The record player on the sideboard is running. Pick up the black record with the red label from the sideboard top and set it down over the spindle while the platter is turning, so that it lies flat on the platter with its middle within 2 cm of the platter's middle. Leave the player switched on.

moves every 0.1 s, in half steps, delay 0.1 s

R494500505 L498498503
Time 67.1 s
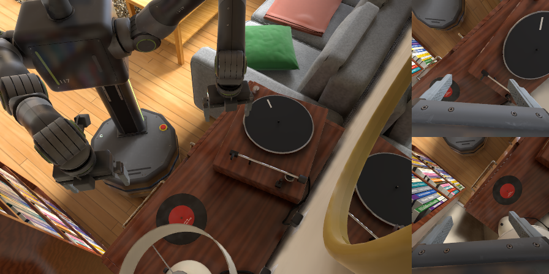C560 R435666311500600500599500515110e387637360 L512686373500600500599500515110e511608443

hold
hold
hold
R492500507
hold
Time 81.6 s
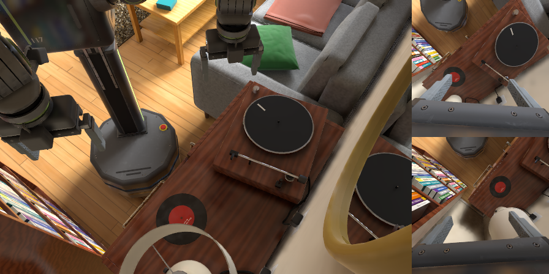C560 R435620310500600500599500515110e387591360 L512640373500600500599500515110e511562444

hold
hold
hold
hold
hold
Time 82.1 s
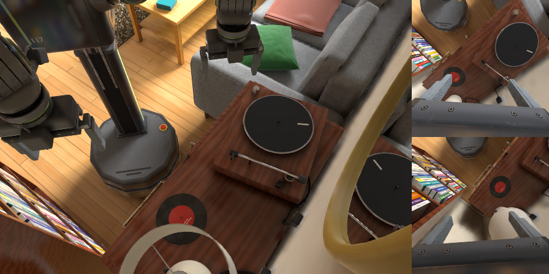C560 R435620310500600500599500515110e387591360 L512640373500600500599500515110e511562444

hold
hold
hold
hold
hold
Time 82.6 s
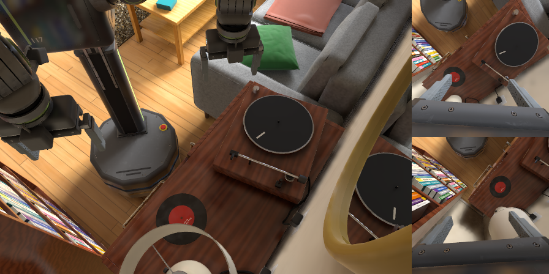C560 R435620310500600500599500515110e387591360 L512640373500600500599500515110e511562444

hold
hold
hold
hold
hold
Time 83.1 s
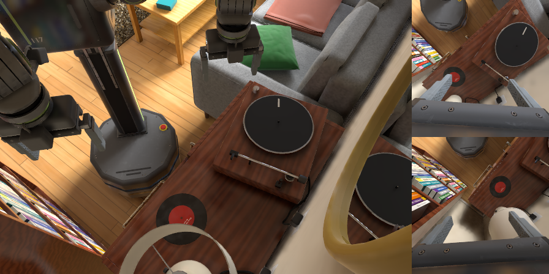C560 R435620310500600500599500515110e387591360 L512640373500600500599500515110e511562444

hold
hold
hold
hold
hold
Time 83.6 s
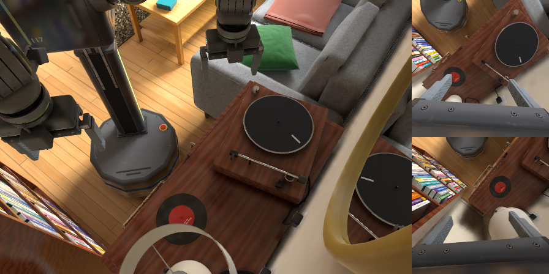C560 R435620310500600500599500515110e387591360 L512640373500600500599500515110e511562444

hold
hold
hold
hold
hold
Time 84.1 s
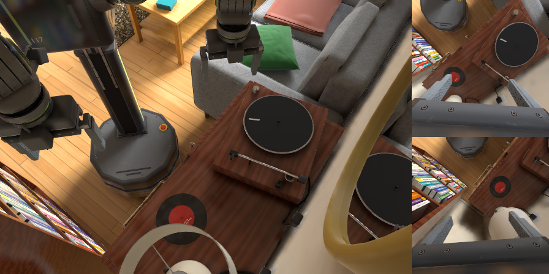C560 R435620310500600500599500515110e387591360 L512640373500600500599500515110e511562444

hold
hold
hold
hold
hold
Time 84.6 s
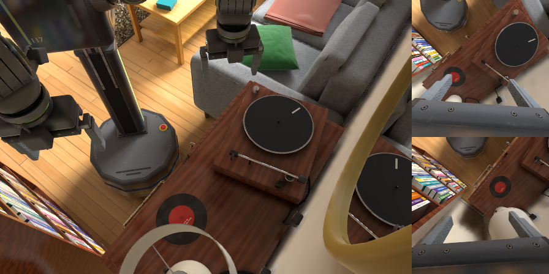C560 R435620310500600500599500515110e387591360 L512640373500600500599500515110e511562444

hold
hold
hold
hold
hold
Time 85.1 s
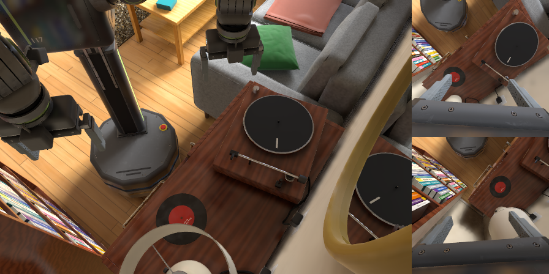C560 R435620310500600500599500515110e387591360 L512640373500600500599500515110e511562444

hold
hold
hold
hold
hold
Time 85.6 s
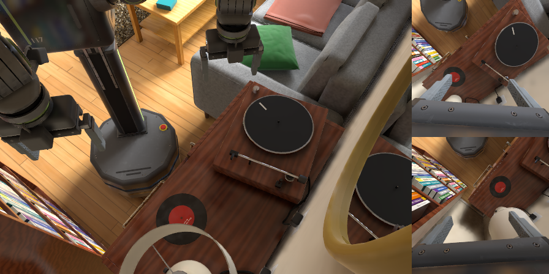C560 R435620310500600500599500515110e387591360 L512640373500600500599500515110e511562444

hold
hold
hold
hold
hold
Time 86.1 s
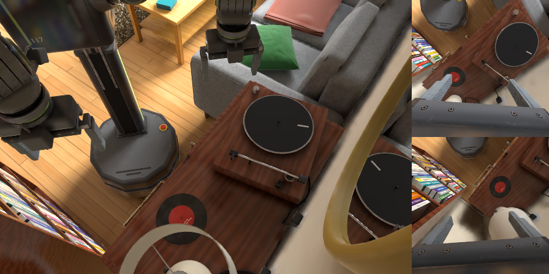C560 R435620310500600500599500515110e387591360 L512640373500600500599500515110e511562444

hold
hold
hold
hold
hold
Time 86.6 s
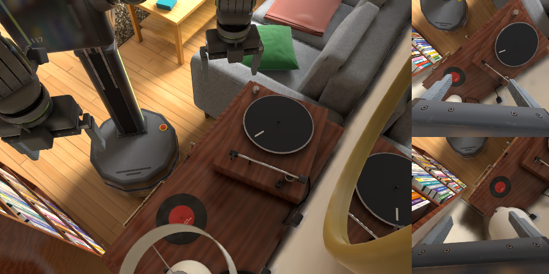C560 R435620310500600500599500515110e387591360 L512640373500600500599500515110e511562444

hold
hold
hold
hold
hold
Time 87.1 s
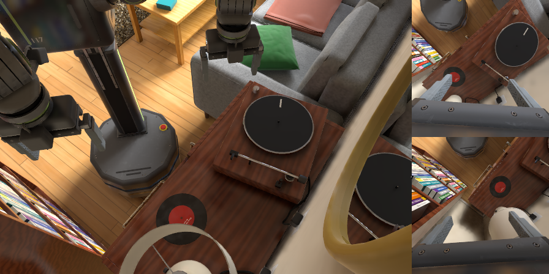C560 R435620310500600500599500515110e387591360 L512640373500600500599500515110e511562444

hold
hold
hold
hold
hold
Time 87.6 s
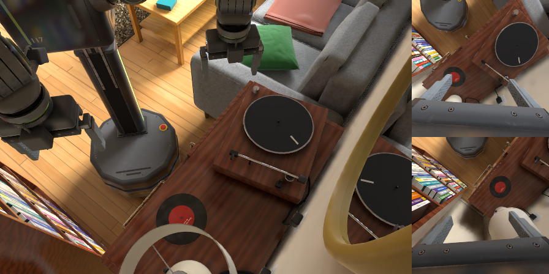C560 R435620310500600500599500515110e387591360 L512640373500600500599500515110e511562444

hold
hold
hold
hold
hold
